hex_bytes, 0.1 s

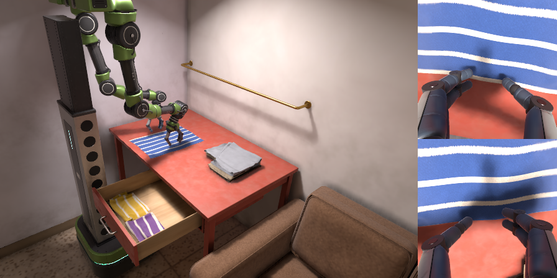R -189 911 1644, 8 100 6, 78 -10 62, 52, tips 0 -35 145, 12 34 147, -12 34 147. L -343 911 1829, 8 100 6, -76 10 -64, 51, tips 0 35 145, 12 -34 147, -12 -34 147. Base. Camera 1747, 2 47 88, 100 -4 0

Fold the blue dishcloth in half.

7FF83386084D7FD8019708008008008008008008008008008027CC85E7C18007F4977800800800800800800800800800800800800
